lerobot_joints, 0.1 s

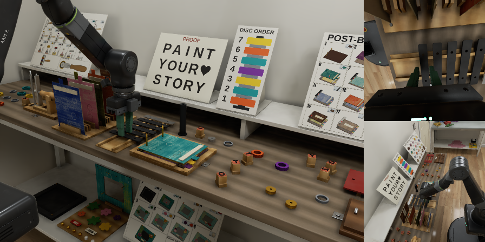R joints 4 44 90 0 46 91, 541 -97 33, 0 0 -100, 100 -9 0, 26. Torso joints 458. Base. Camera -243 -716 462, 82 43 -37, 47 -88 2
{"j1.pos": 3.8, "j2.pos": 43.7, "j3.pos": 90.2, "j4.pos": 0.3, "j5.pos": 46.0, "j6.pos": 91.4, "grip.pos": 24, "t1.pos": 457.9, "forward.pos": 0.0, "left.pos": 0.0, "turn_left.pos": 0.0}

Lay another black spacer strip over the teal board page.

{"j1.pos": 3.7, "j2.pos": 44.6, "j3.pos": 90.9, "j4.pos": -0.2, "j5.pos": 44.2, "j6.pos": 91.9, "grip.pos": 24, "t1.pos": 458.0, "forward.pos": -0.1, "left.pos": 0.1, "turn_left.pos": 0.0}
